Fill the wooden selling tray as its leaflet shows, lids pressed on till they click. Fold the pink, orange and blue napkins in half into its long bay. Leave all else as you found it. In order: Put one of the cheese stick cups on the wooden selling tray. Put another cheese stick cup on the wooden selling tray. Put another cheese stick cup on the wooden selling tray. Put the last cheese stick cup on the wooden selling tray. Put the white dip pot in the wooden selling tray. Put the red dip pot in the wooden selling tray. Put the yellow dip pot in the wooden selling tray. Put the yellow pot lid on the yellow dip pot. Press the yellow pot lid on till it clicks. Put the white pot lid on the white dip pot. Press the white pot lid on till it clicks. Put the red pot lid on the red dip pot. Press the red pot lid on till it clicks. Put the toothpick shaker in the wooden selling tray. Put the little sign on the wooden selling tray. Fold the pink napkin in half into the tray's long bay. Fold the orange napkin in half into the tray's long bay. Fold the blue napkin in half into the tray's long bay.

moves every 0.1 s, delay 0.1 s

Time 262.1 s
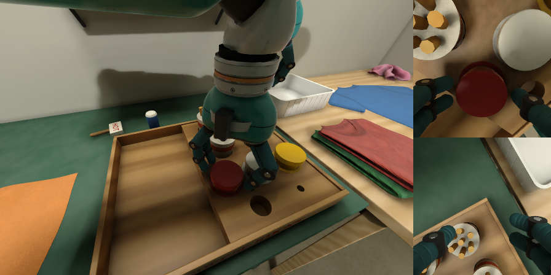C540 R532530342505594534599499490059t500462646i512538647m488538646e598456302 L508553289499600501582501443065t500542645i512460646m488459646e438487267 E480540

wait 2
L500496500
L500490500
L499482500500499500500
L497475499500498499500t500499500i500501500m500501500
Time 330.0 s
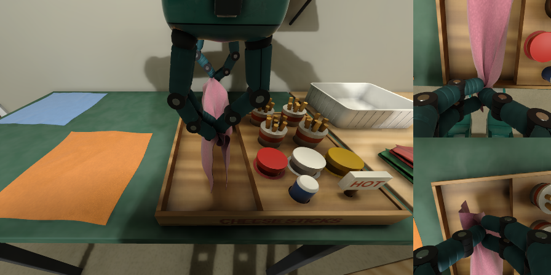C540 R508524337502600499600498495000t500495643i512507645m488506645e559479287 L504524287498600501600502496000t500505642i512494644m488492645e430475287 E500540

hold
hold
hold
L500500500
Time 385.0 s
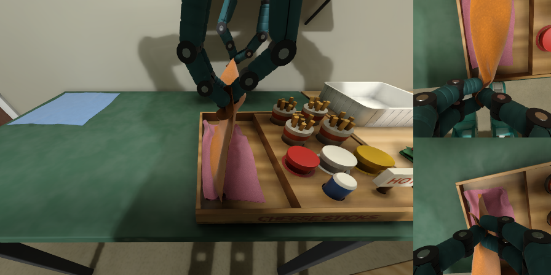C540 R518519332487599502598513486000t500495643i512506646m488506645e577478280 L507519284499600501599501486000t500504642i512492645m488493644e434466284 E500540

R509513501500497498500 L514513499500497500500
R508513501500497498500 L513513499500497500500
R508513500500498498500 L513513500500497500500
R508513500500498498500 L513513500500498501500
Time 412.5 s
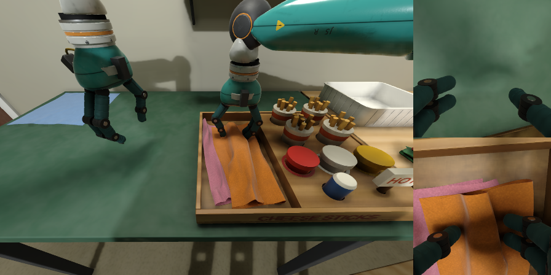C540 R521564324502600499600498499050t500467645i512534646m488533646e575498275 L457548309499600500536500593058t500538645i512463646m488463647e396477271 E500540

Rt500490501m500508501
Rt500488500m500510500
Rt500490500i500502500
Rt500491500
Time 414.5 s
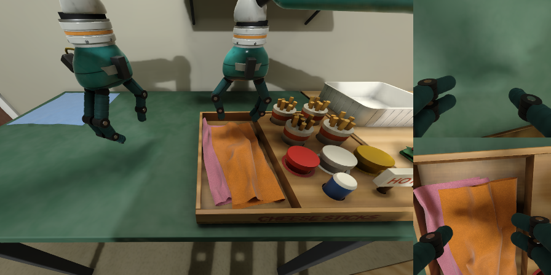C540 R521550324502600500600498500064t500459645i512540647m488540647e577491277 L457547310499600500536500593058t500538645i512463646m488463647e396477271 E500540

R501499502500488500500t500501500i500499500m500499500 L504500506500497500500t500499500i500501500m500501500
R502499503500485500500 L505500508500497500500i500501500
R502500503500484500500 L506500509500497500500i500501500
R503499503500483500500 L506500509500496500500i500500501
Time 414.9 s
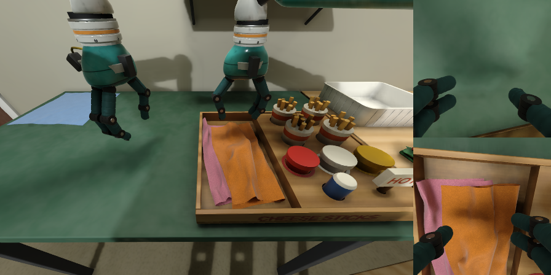C540 R522549325502600500599498516063t500459645i512540647m488540647e577490277 L459547312499600500533500594057t500538645i512464647m488464647e398477272 E500540

R503499503500483500500 L507500509500496500500t500499500i500501500
R502499504500483500500t500504500i500497500m500497500 L507500509500496500500i500501500
R502499503500483500500t500501500i500499500m500499500 L506500510500496500500i500500499
R502499503500483500500t500505500i500496500m500496500 L506500509501496500500
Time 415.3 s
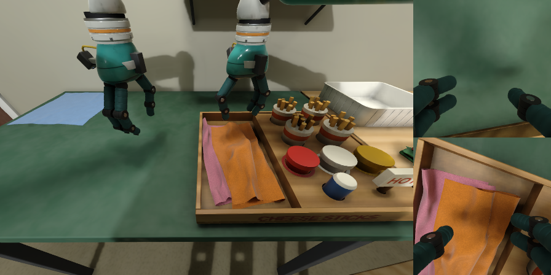C540 R523549326502600500591499541062t500460645i512539647m488539647e578488278 L462547316499600500527500596056t500537645i512464647m488464647e402478274 E500540

R502499504500483500500t500501500i500499500m500499500 L506500509501496500500i500501500
R502499504500483500500 L507500509500496500500i500500501
R502499503500483500500 L506500509500496500500
R502499503499483500500 L506500509500497500500
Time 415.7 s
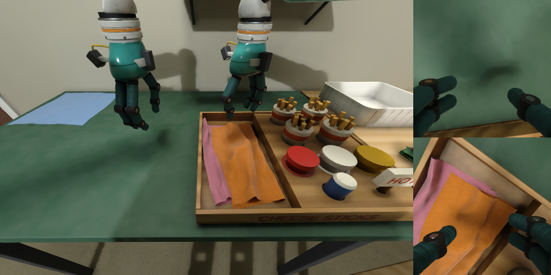C540 R524548328501600500576499565057t500463645i512537647m488537647e578486278 L465547320499600500521500598056t500537645i512464647m488464647e407478276 E500540

R502499503499483500500e499501500 L506500509500496500500i500501500
R501499503500483500500 L507500509500496500500t500499500m500501500
R502499503500483500500t500501500i500499500m500499500 L507500509500496500500
R502498503500483500500 L506499510501496500500
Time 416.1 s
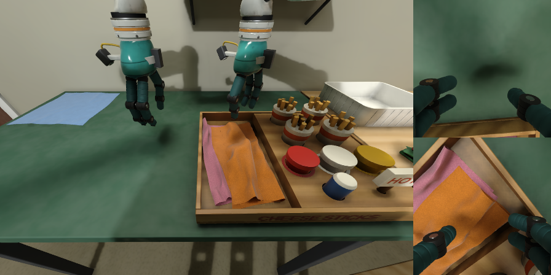C540 R524548329501600500559500581057t500462645i512537647m488537647e577486278 L467547324499600500516500599056t500537645i512465647m488464647e410479278 E500540

R502499503500483500500 L506500509500496500500
R502499503500482500500t500504500i500497500m500497500 L506500509500496500500m500501500
R502499503500482500500t500501500i500499500m500499500 L506500509500497500500
R502499503500483500500t500504500i500497500m500496500 L506499509501497500500
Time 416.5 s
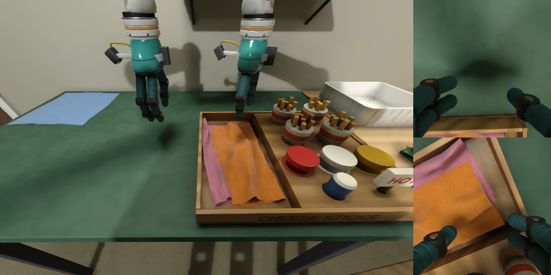C540 R525547330501600500536500593055t500464645i512536647m488536647e577485279 L470547328499600500510500600055t500536645i512465647m488465647e415479280 E500540

R502499503500484500500t500499500i500499500m500499500 L506500509500496500500i500501500
R502499503500485500500 L506500509500496500500t500499500m500501500
R502499503500487500500t500499500 L505500507500497500500
R501499502500490500500 L503500505
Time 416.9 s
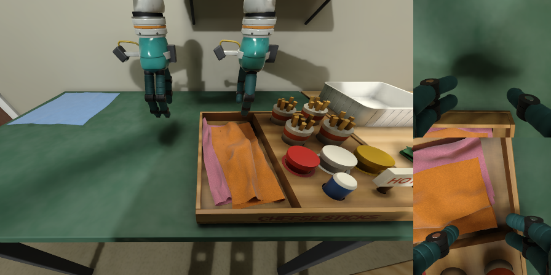C540 R526547332501600500510500600052t500465645i512534647m488534647e577483279 L473547332499600500504500600054t500536645i512465647m488465647e421479281 E500540

R500499501500494500500 L502500503500499500500
hold
R500500500
hold
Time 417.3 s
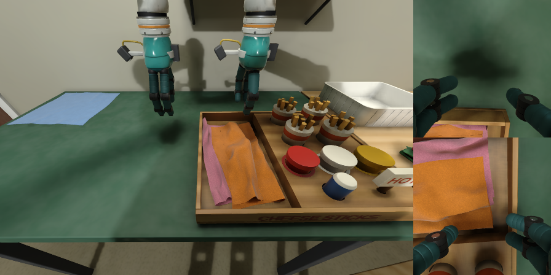C540 R526546332501600500502500600052t500465645i512534647m488534647e577483279 L474547333499600500502500600053t500536645i512465647m488466647e422479281 E500540

hold
B500501500
B501504500
B501507500
B501511500
B502515500
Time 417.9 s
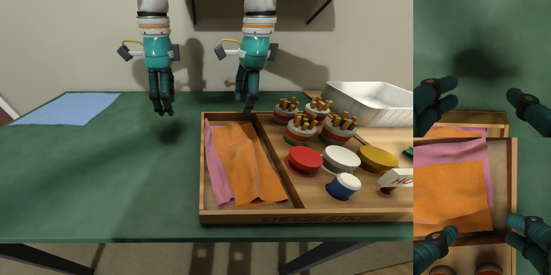C540 R526547332501600500502500600052t500465645i512534647m488534647e577483279 L473547333499600500502500600053t500536645i512465647m488466647e422479281 E500540

B503519500
B504522500
B504525500
B504528500
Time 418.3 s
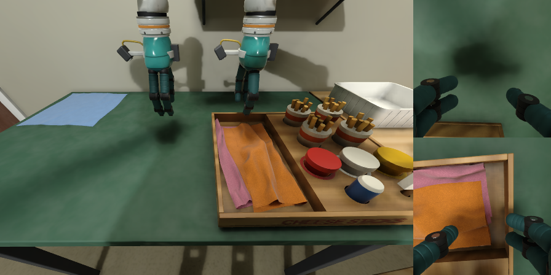C540 R523545336501600500502500600052t500465645i512534647m488534647e574482283 L470546337499600500502500600053t500536645i512465647m488466647e418478285 E500540

B504531500
B505533500
B505534500
B505536500
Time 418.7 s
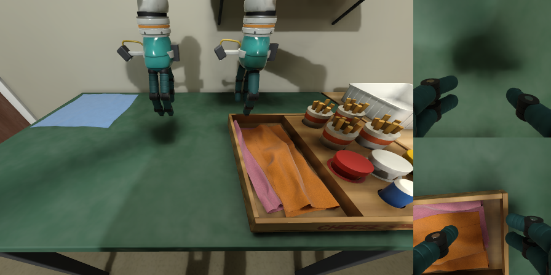C540 R523546338501600500501500600052t500465645i512534647m488534647e574482286 L470546339499600500501500600053t500536645i512465647m488466647e419478286 E500540

B506537500
R500500500 B506538500
B506539500
B506539500
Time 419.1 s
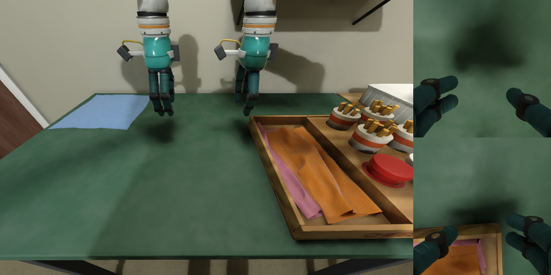C540 R522545338501600500502500600052t500465645i512534647m488534647e574482285 L469546338499600500502500600053t500536645i512465647m488466647e418478286 E500540

B506538500
B505538500
B505536500
B505535500
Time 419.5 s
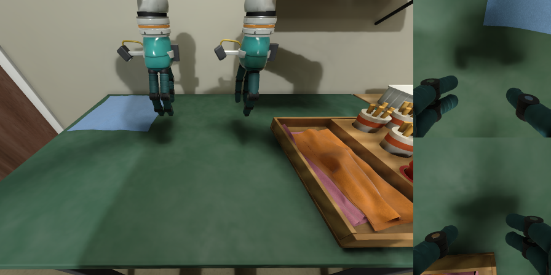C541 R521547339501600500500500600052t500465645i512534647m488534647e575484286 L468547339499600500500500600053t500536645i512465647m488466647e420479286 E500540

B505533500
B505531500
B504528500
B504525500
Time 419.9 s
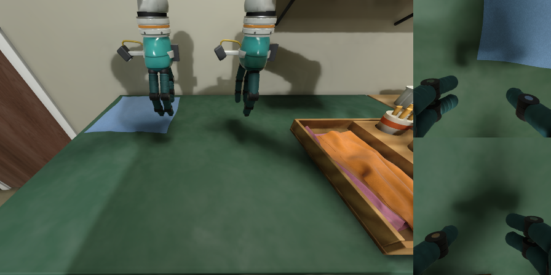C540 R524544339501600500500500600052t500465645i512534647m488534647e577481287 L471545339499600500500500600053t500536645i512465647m488466647e422476286 E500540

B503522500
B503519500
B502516500
B502512500
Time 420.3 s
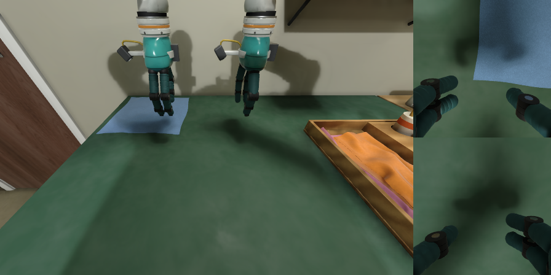C540 R521543336501600500502500600052t500465645i512534647m488534647e573480283 L468544336499600500502500600053t500536645i512465647m488466647e418475284 E500540

B501508500
B501504500
hold
B500501500
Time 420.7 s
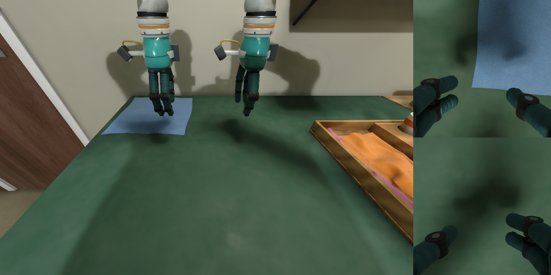C540 R525544337501600500501500600052t500465645i512534647m488534647e577481285 L472545338499600500501500600053t500536645i512465647m488466647e421477285 E500540

B500502500
B500503500
B501504500
B501505500
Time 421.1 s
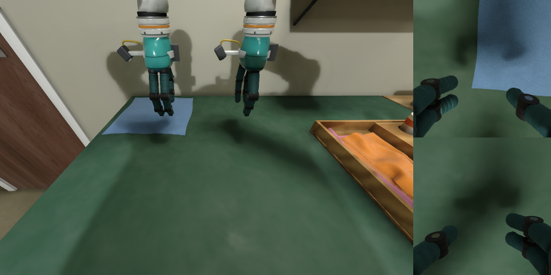C540 R525544337501600500501500600052t500465645i512534647m488534647e577481285 L472545338499600500501500600053t500536645i512465647m488466647e421477285 E500540

B501506500
B501506500
B501507500
B501508500
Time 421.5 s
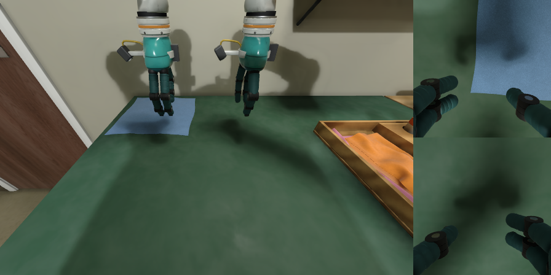C540 R525549340501600500502500600052t500465645i512534647m488534647e576485287 L472549340499600500502500600053t500536645i512465647m488466647e421481288 E500540

B501508500
B501508500
B501509500
B502510500
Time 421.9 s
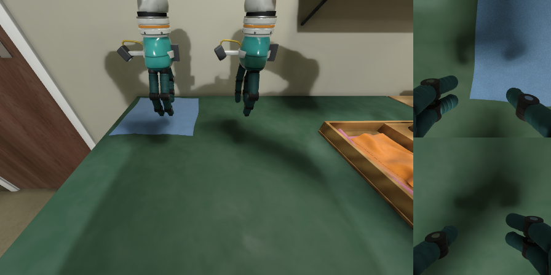C541 R525544333501600500502500600052t500465645i512534647m488534647e577481280 L472545334499600500502500600053t500536645i512465647m488466647e421477281 E500540

B502510500
B501511500
B501511500
B502511500
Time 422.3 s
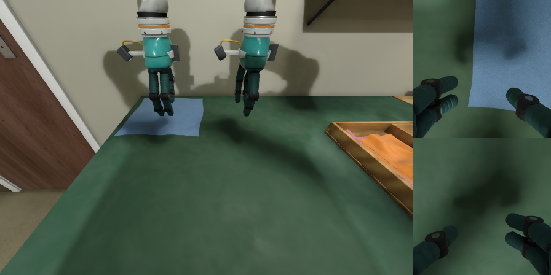C540 R522548338501600500501500600052t500465645i512534647m488534647e574484285 L469548338499600500501500600053t500536645i512465647m488466647e419480285 E500540

B502510500
B502510500
B501510500
B501511500
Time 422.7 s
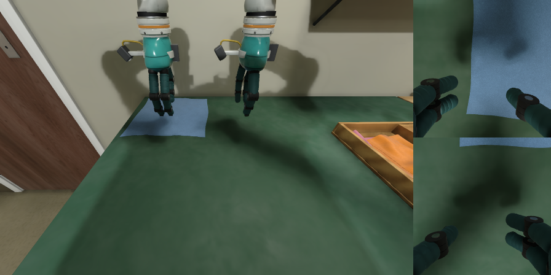C540 R526544336501600500502500600052t500465645i512534647m488534647e578481283 L473545337499600500502500600053t500536645i512465647m488466647e422477284 E500540

B501510500
B502510500
B502509500
B501509500
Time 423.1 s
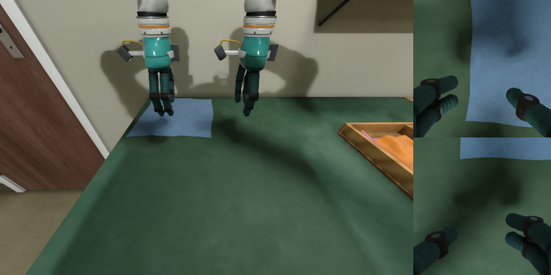C540 R526544339501600500501500600052t500465645i512534647m488534647e577481286 L473545339499600500501500600053t500536645i512465647m488466647e422477286 E500540

B501508500
B501507500
B501507500
B501506500
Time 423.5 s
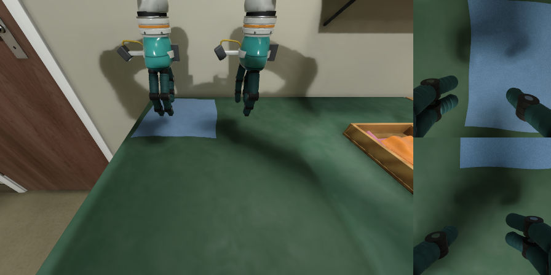C539 R525545341501600500501500600052t500465645i512534647m488534647e577482288 L472546341499600500501500600053t500536645i512465647m488466647e422477289 E500540

B501505500
B501504500
B500503500
B500503500
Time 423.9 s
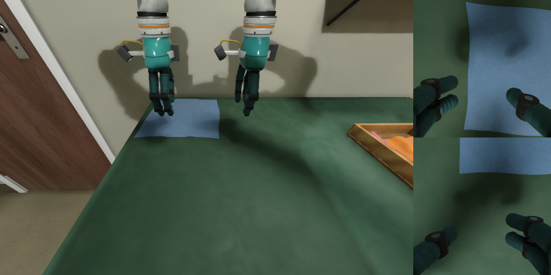C540 R525546336501600500502500600052t500465645i512534647m488534647e576483283 L472547337499600500502500600053t500536645i512465647m488466647e421479285 E500540

hold
hold
hold
hold
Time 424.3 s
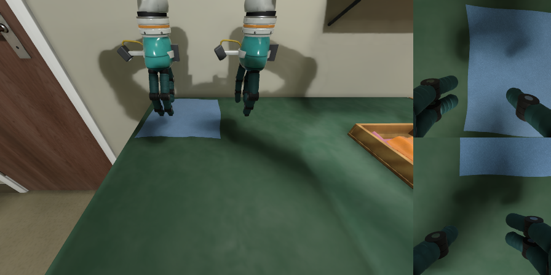C540 R526546337501600500501500600052t500465645i512534647m488534647e577482285 L473546338499600500501500600053t500536645i512465647m488466647e422478285 E500540

hold
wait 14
R497501500 L497501500
R494503501 L494503501
R488506501 L488506501
